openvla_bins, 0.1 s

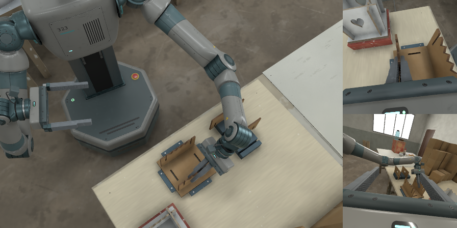R -272 -35 1057, 97 -10 21, 19 87 -46, 128. L 80 236 1230, -54 64 55, -57 -75 32, 6. Base. Camera 1298, 0 -40 -92

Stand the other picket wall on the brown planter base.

128 128 128 128 128 128 255 128 129 129 128 128 128 0 128 128 128
